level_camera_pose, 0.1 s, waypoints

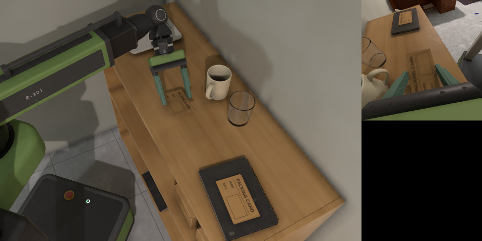R -10 804 682, 24 73 -64, -93 0 -36, 75. Camera 859, 0 81 59, 100 -1 0
R497701420524573436407500464075

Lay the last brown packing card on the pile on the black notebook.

R500701404524577441408500462073
